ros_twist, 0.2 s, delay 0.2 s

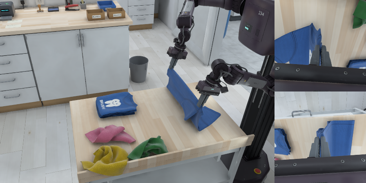R 486 -194 959, 30 0 -95, -95 0 -30, 3. L 485 193 957, 30 0 -95, 95 1 30, 4. Base. Camera 1058 1072 1713, -22 -79 -56, -97 26 2

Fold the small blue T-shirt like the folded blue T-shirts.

right_twist: {linear: {x: -0.023, y: -0.001, z: 0.022}, angular: {x: 0.01, y: -0.07, z: 0.00}}
right_gripper: {position: 0.001}
left_twist: {linear: {x: -0.018, y: -0.003, z: 0.023}, angular: {x: 0.00, y: -0.06, z: 0.00}}
left_gripper: {position: 0.002}
cmd_vel: {linear: {x: 0.000, y: 0.000}, angular: {z: 0.00}}
